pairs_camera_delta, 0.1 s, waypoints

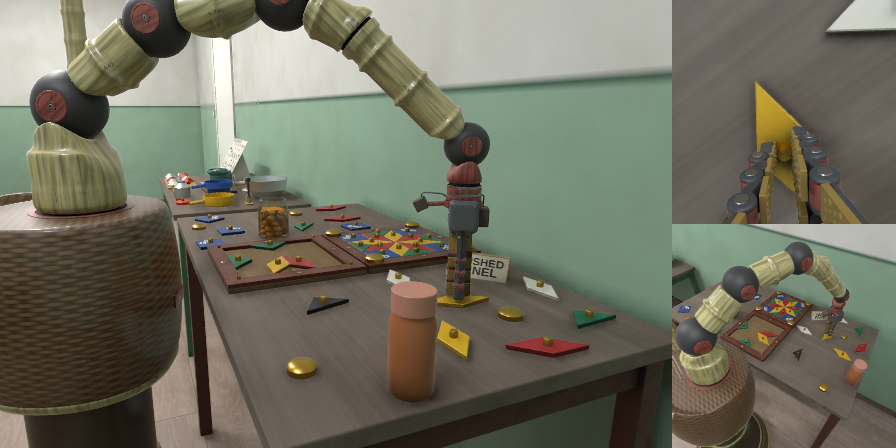R 240 125 941, 0 97 22, 19 -22 96, 13. Base. Camera 371, 0 -97 -23

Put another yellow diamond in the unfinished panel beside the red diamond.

position x=+0 y=+0 z=+1 rotation rx=+0.4 ry=+0.5 rz=+0.3 grip=-13
